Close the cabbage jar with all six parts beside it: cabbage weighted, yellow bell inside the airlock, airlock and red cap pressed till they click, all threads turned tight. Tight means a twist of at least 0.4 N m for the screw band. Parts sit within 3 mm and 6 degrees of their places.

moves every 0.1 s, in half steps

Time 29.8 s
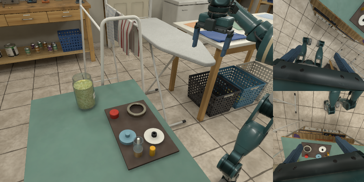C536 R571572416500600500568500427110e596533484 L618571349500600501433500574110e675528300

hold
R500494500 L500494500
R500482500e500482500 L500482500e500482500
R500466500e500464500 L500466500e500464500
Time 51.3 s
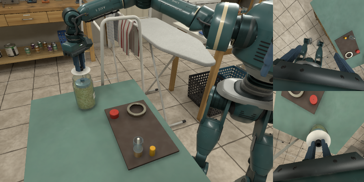C536 R441600425500600499457500410020e508528454 L586552333500600500409500540110e658510312

hold
hold
hold
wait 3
R502512500
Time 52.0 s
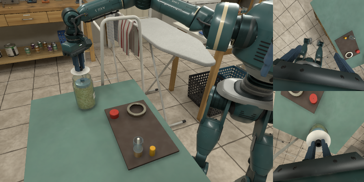C536 R440600425500600500457500410020e508529453 L586552333500600500409500540110e658510312

R502524500
R500526500
R498522500
R500518500
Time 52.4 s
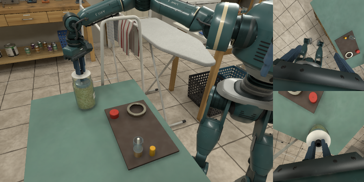C536 R440605425500600500457500410020e507531453 L586552333500600500409500540110e658510312

R500514500
R500512500
R500512500
hold
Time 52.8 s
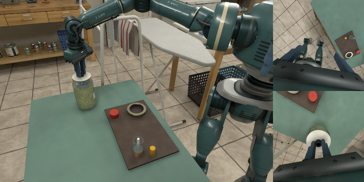C536 R440608425500600500456500410020e507532453 L586552333500600500409500540110e658510312

hold
hold
R500500500500500500511
hold
hold
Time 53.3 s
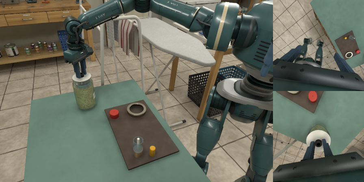C536 R440608425500600500457500410026e507532453 L586552333500600500409500540110e658510312

hold
R500494500
R500482500
R506474499
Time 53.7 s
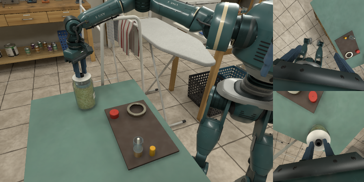C536 R440607425500600500457500410031e507531453 L586552333500600500409500540110e658510312

R519474496
R539488491500498500540
R567508484500494500540
R589526479500490500540
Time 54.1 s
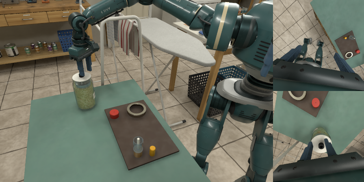C536 R449604423500600500458500409044e512524456 L586552333500600500409500540110e658510312

R602538479500490500540
R604548477500488500540
R606554477500486498540
R604558477500486498539
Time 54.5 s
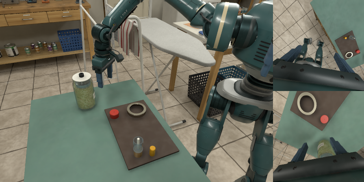C536 R468612419499600500465500406075e518516459 L586552333500600501409500540110e658510312

R602562479500486498500
R600564478498486498500
R595566480498488498500
R583564482500490500500
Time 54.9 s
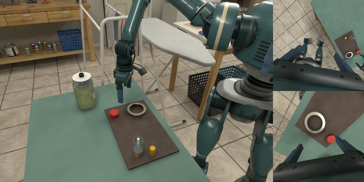C536 R492627414500600500476500403110e517514456 L586552333500600500409500540110e658510312

R564558486500494500500
R544548489
R525534495
R510520497
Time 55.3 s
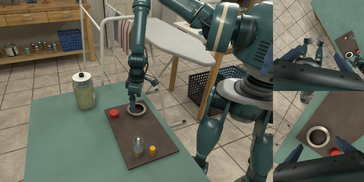C536 R502637412500600500478500402110e512519453 L586552333500600500409500540110e658510312

hold
hold
hold
hold
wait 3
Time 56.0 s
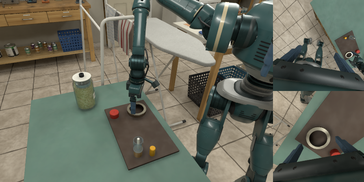C536 R503639412500600500478500402110e511520452 L586552333500600500409500540110e658510312

R502510500500498498500
R504520501
R504530501
R502534500
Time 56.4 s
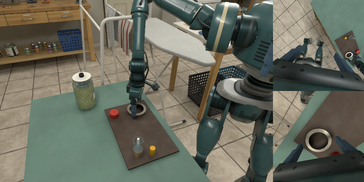C536 R504643412500600500479500402110e509523452 L586552333500600500409500540110e658510312

R500528500
R500518502
R500510502
hold
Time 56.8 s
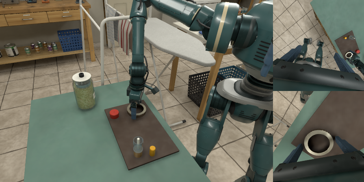C536 R503647412500600500479500402110e508527451 L586552333500600500409500540110e658510312

hold
R500498500500500500460
R500498500500500500460
R500500498500500500460
R500500498500500500460
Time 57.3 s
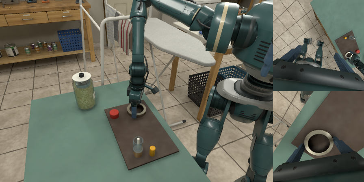C536 R504647412500600500479500402092e508527451 L586552333500600500409500540110e658510312

R500500500500500500460
R500500500500500500490
R500500500500500500490
R500500500500500500490
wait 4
R500486500
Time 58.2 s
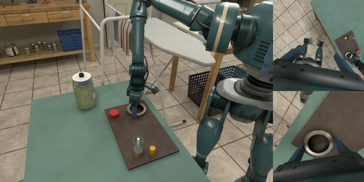C536 R504647412500600500479500402090e508528451 L586552333500600500409500540110e658510312

R498470500
R492450501
R483434504500498500500
R461416507500496500500
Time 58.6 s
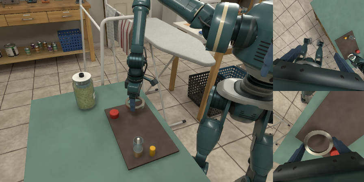C536 R501635413500600500480500402090e512519452 L586552333500600500409500540110e658510312

R442406509500494500500
R430406513500492500500
R423412516500490500500
R417418520502490500500
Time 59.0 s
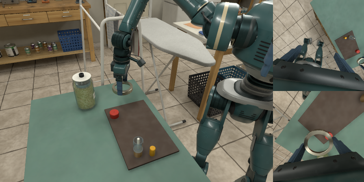C536 R485615416500600500486500401090e521510458 L586552333500600501409500540110e658510312

R409424521502490500500
R403436520500490500500
R398446521500490500500
R392462525502490500500
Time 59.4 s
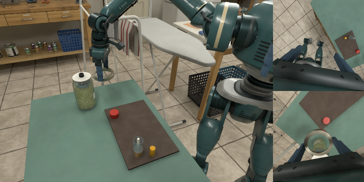C536 R467603420501600500493500400090e520514460 L586552333500600500409500540110e658510312

R390474524502492502500
R400492522502494502500
R415506521
R437516516
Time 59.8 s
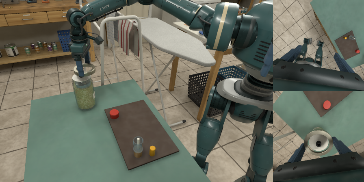C536 R444601424501600500498500400090e511525456 L586552333500600500409500540110e658510312

R458518511
R479520505
R494520501
R498514500
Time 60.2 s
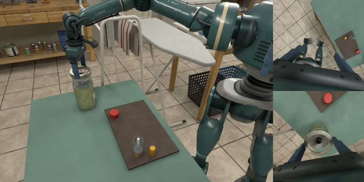C536 R440604425500600500498500400090e507531453 L586552333500600500409500540110e658510312

R500506500
hold
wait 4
R500506500
R502514500
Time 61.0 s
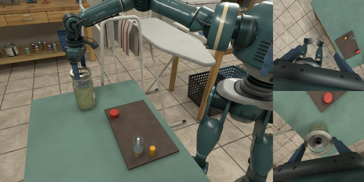C536 R440605425500600500497500400090e507531453 L586552333500600500409500540110e658510312

R502516500
R500512500
R498512500
R500512500
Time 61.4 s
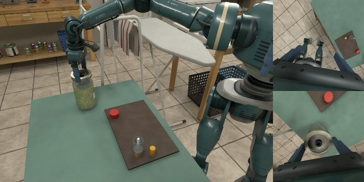C536 R440608425500600500497500400090e507532453 L586552333500600500409500540110e658510312

R500512500
R500508500
R500506502
hold
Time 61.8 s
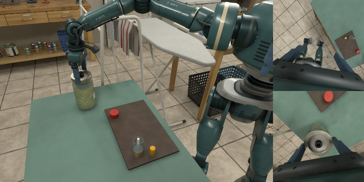C536 R440610425500600499497499400090e507533453 L587552333500600500409500540110e658510312

hold
R500508500500524500500
R500510500500552500500
R500512500500578500500
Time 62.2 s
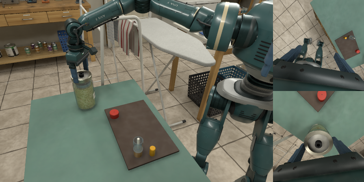C536 R440610425500600500473500404090e507533453 L587552333500600500409499540110e658510312

R500514500498598500500
R500514498498608502500
R500514498498610502500
R500514498496610501500
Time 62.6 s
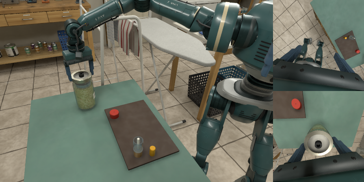C536 R440610425500600501413501451090e506531451 L587552333500600501409499540110e658510312

R500514498496610501500
R498514498496610503500
R498514498496610503500
R500514500498610504500
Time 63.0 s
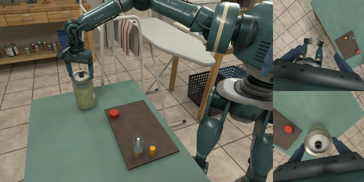C536 R440610425500600500405500530090e506529449 L587552333500600500409499540110e658510312

R500512500498610502500
R500512498500610502500
R500512498500610502500
R500514498498610502500
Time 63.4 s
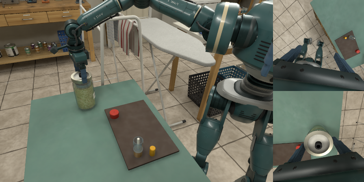C536 R440611425500600500447500585090e506527446 L587552333500600500409500540110e658510312

R500514498498610502500
R500514498498610502500
R502512496498606502500
R503510494498590500500
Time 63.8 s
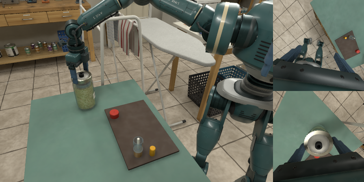C536 R440611426499600501524499597090e505523442 L587552333500600500409499540110e658510312

R503508494496568499500
R501504494496540499500
R501500494496518499511
R501498492
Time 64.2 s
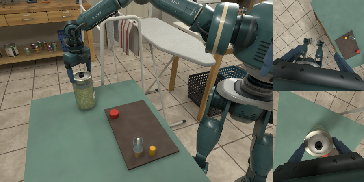C536 R440611426500600501555499584094e505522440 L586552333500600500409500540110e658510312

hold
hold
R500500500500496500500
R500500502500476500500
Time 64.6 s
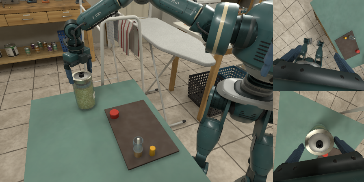C536 R440611425500600500552500585101e505522440 L586552333500600500409500540110e658510312

R500500500500450500500
R500502500502422498500
R500502500502402498500
R500500502502394498500
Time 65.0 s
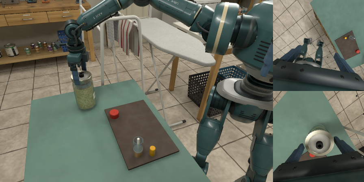C536 R440611425500600500503500600101e506524444 L586552333500600501409500540110e658510312

R502500502502392498500
R500500500502392498500
R500500500502392498500
R500500500502392498500
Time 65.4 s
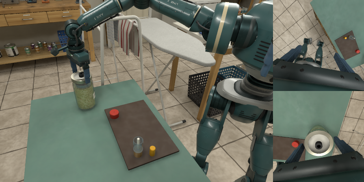C536 R440611425500600500430500572101e506527448 L586552333500600501409500540110e658510312

R500500500502392500500
R502500500502392498500
R502502500502392498500
R500502502502392498500
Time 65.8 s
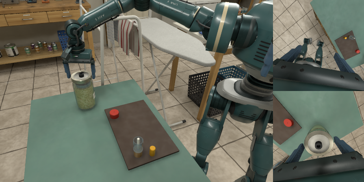C536 R440611425500600500401500489101e506530450 L586552333500600501409500540110e658510312

R500500500502394498500
R500500500502392498500
R502500502502396498500
R500500502502412498500
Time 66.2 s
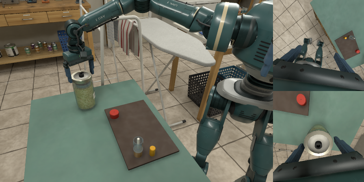C536 R440611425500600500437500423101e506532452 L586552333500600501409500540110e658510312

R500500500500434498500
R500500500500462500500
R500500500500484500460
R500500500500496500460
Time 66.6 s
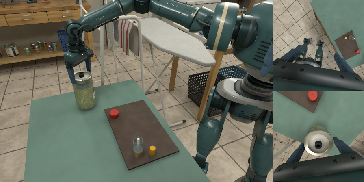C536 R440611425500600500458500409096e506533453 L586552333500600500409500540110e658510312

R500500500500500500460
R500500500500500500490
R500500500500500500490
R500500500500500500490
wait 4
R500506500500526500500
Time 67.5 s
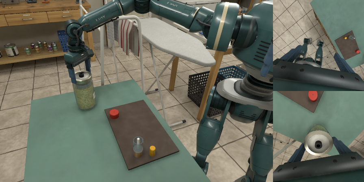C536 R440611425500600500456500410090e507533453 L586552333500600500409500540110e658510312

R500510500500554500500
R498514498498580502500
R498516498498600502500
R498518498498610502500
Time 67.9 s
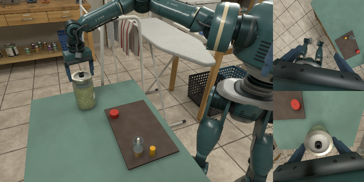C536 R440611425500600500417500444090e506532451 L587552333500600500409499540110e658510312

R498518498496610501500
R498518498496610503500
R498518498498612504500
R496518498498612502500
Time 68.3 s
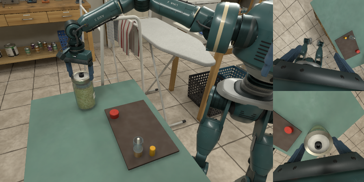C536 R440611425500600500405500533090e506530450 L587552333500600500409499540110e658510312

R496518498498610502500
R496520498498610504500
R498520498498612504500
R498520498498612502500
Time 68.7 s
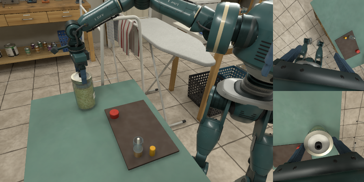C536 R440611425499600500459500591090e506528447 L587552333500600500409499540110e658510312

R498522498498610500500
R498522498498610502500
R498522498496612501500
R499522496496612501500
